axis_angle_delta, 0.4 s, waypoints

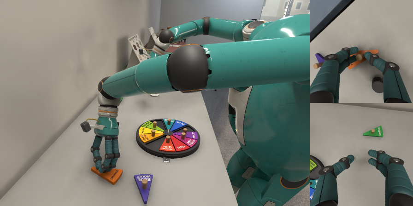R 516 -280 148, 46 9 -88, 19 -98 -1, 32, tips 0 -25 145, 12 24 146, -12 24 146. L 555 239 33, 1 45 -89, 79 -55 -27, 15, tips 0 16 145, 12 -15 146, -12 -17 146. Base. Camera 377 701 460, 6 -91 -41, -99 -9 5

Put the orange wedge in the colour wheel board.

right position: 0.0 0.0 0.0; gripper: 3.2; thumb: 0.0 0.0 0.0; index: 0.0 0.1 0.0; middle: 0.0 0.0 0.0
left position: 0.0 0.0 -0.3; rotation: -0.74 0.25 -0.62 0.1; gripper: 0.8; thumb: 0.0 -0.5 -0.1; index: 0.0 0.5 -0.1; middle: 0.0 0.4 -0.1
base: 0.0 0.0 0.0
